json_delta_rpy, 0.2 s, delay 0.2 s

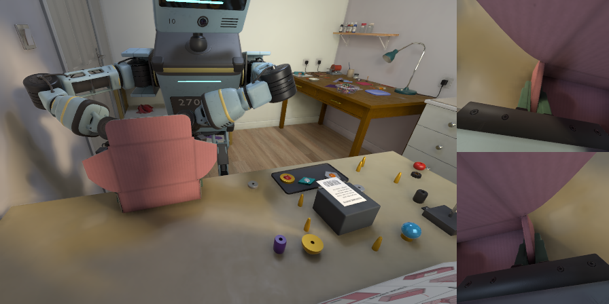R 553 -235 29, 54 10 -83, 20 -98 0, 9. L 506 -15 32, 54 10 -84, 20 -98 1, 9. Base. Camera 1083 19 476, -86 10 -49, 10 99 2

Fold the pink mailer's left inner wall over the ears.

{"right": {"position": {"x": 10.5, "y": 25.3, "z": 0.0}, "rotation": {"roll": 0.4, "pitch": 0.3, "yaw": -2.2}, "grip": 0.06}, "left": {"position": {"x": 18.2, "y": 26.6, "z": -0.1}, "rotation": {"roll": 0.2, "pitch": -0.5, "yaw": -2.3}, "grip": 0.06}}
